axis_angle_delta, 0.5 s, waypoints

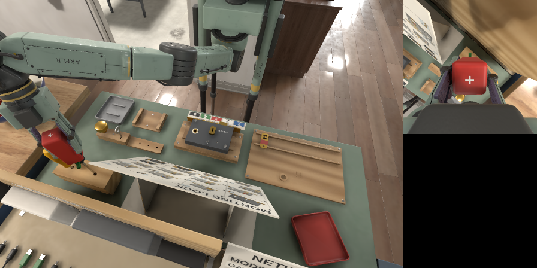R 786 -300 240, 22 20 -95, 65 -76 -1, 41. Base. Camera 931 109 687, -51 -17 -84, -28 96 -2

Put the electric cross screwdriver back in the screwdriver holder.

position: 0.0 -0.2 -1.3; rotation: 0.02 -0.05 1.00 1.5; gripper: 3.0
base: 0.0 0.0 0.0
